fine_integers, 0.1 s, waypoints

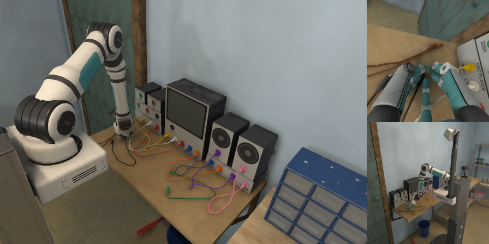R 513 348 49, 36 62 -70, 71 -67 -22, 24, tips 0 -16 147, 15 -5 147, 10 13 147, -21 18 151, -28 -3 151. Base. Camera -96 -623 853, 63 55 -55, 69 -72 7
51252,34753,4913,-23514,-8946,-8245,2359,0,-1571,14680,1511,-485,14688,958,1296,14691,-2063,1826,15104,-2751,-318,15096,0,0,0

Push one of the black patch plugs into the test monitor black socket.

50355,32531,8095,-24035,-7820,-8633,1962,0,-1552,14672,1417,-442,14686,966,1286,14682,-2063,526,14604,-1951,782,14596,39,-18,-11
